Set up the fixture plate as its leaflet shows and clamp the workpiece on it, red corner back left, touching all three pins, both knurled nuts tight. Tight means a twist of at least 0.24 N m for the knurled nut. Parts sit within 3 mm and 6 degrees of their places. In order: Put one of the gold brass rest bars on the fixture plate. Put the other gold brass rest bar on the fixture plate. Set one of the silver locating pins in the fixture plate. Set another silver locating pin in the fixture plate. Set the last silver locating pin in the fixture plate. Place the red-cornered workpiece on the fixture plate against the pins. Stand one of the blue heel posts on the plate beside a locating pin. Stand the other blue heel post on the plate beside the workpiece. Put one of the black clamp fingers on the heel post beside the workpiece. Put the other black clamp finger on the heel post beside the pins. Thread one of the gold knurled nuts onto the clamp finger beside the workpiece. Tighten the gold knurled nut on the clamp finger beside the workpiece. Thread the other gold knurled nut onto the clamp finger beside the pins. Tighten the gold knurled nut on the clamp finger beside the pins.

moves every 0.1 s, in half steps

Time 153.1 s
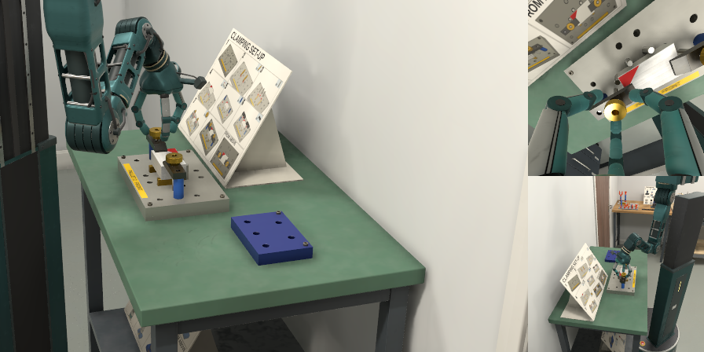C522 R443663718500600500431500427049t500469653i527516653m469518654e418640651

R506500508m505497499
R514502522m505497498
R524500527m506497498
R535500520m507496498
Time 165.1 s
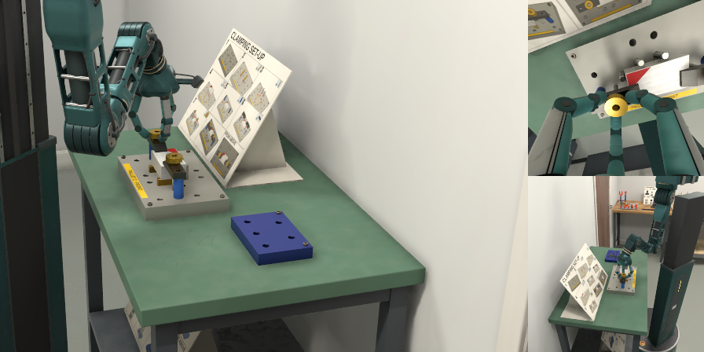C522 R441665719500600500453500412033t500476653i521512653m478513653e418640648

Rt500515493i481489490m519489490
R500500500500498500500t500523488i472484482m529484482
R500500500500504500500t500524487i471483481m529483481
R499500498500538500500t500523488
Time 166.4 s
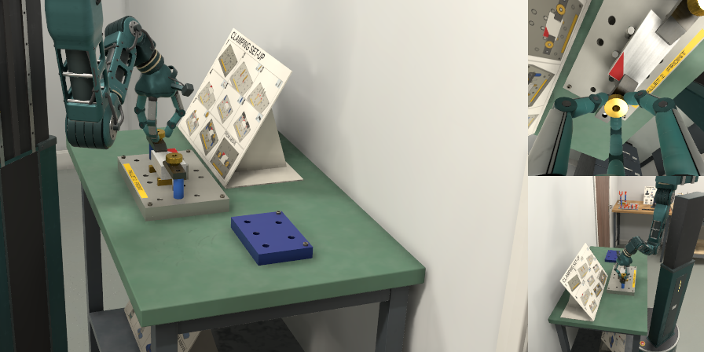C522 R441665719500600500409500459028t500478651i519511652m480512652e417639654

R500496500
hold
hold
R500496500500524500500
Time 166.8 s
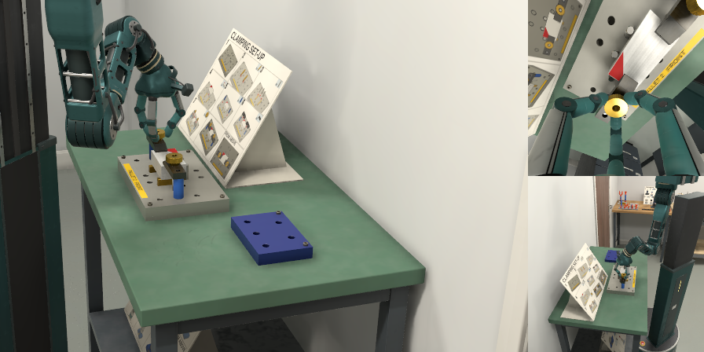C522 R441665719500600500408500461028t500478651i519511652m480512652e417639654

R500496500500544500500
R500496500500536500500
hold
hold
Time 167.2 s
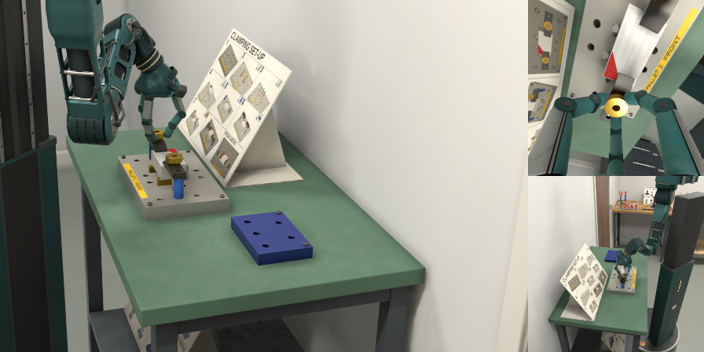C522 R441665719500600500402500479028t500478651i519511652m480512652e417638657

hold
hold
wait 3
R500496500500526500500
R500496500500546500500
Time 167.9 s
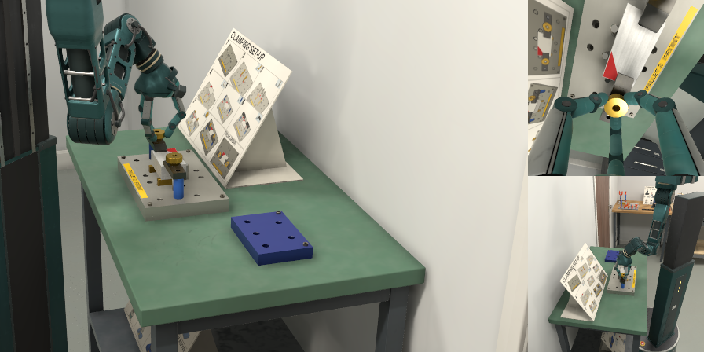C522 R441665719500600500401500485028t500478651i519511652m480512652e417638658

R500496500499536498500
hold
R500496500500506500500
hold
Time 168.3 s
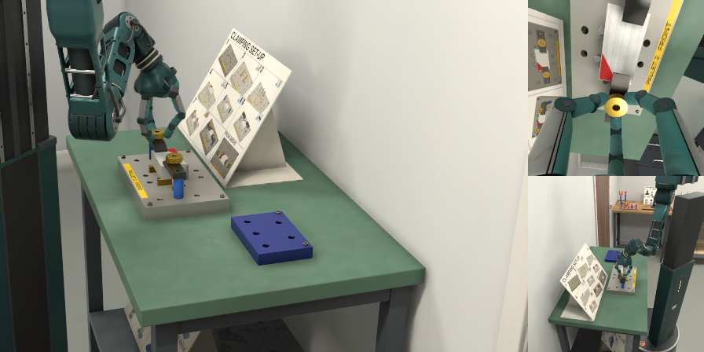C522 R441665719500600500400500499029t500478651i520511652m480512652e417637660

Rt500517492i478488487m522487487
Rt500506498i492496497m508495497
Rt500499500i501500500m499500500
Rt500499500
Rt500498500i501501500m499501500
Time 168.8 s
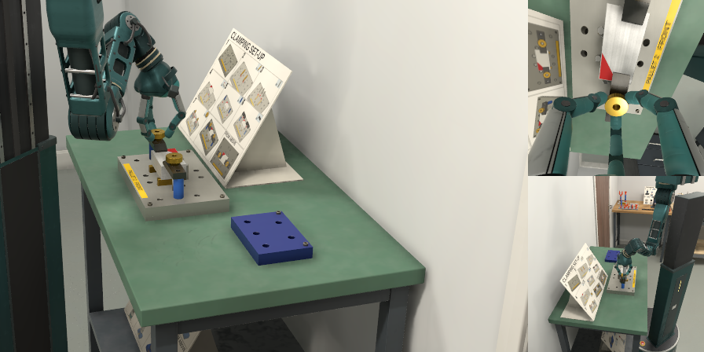C522 R441665719500600500400500500033t500476652i522513652m478513652e417637661

Rt500498499i501501499m499501499
Rt500497499i501501499m498501499
Ri501501499
R499500498500498500500t500498500i502501500m498501500
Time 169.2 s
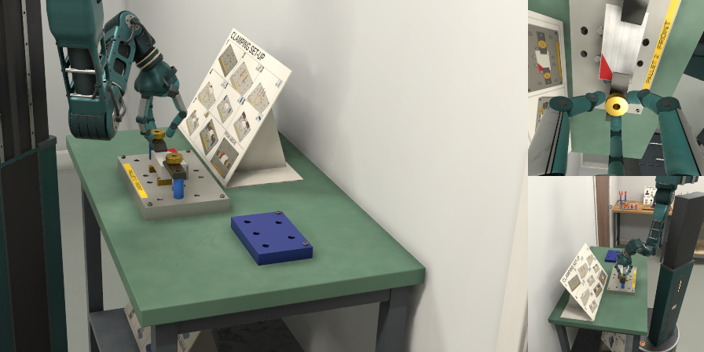C522 R441665719500600500400500501037t500473651i523513652m476514651e417637661

R499496498500486500500t500496501i504502501m496502501
R499490498498474501500t500496501i504502501
R502480499500466500500t500496501
R500470500502466499500t500497500i503502500m497502500
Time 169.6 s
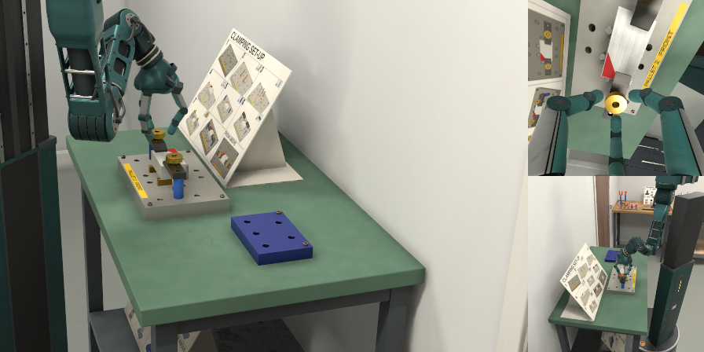C522 R441662719500600500401500485045t500469652i527515652m473516652e417638659

R499466498511476495500t500492500i507504500m493504500
R499462498522488491500t500488500i510506500m490506500
R498450496528492488500
R501438497531490487500
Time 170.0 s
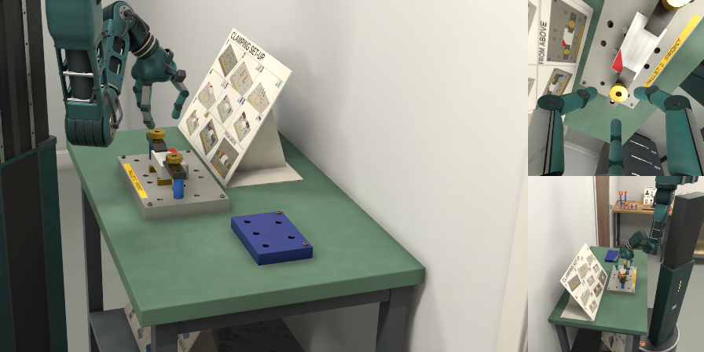C522 R441653719506599514404509473065t500458652i535520653m465520652e416639655

R504436498533490486500
R506440499533490486500
R510442502532490484500
R516448506532492484500
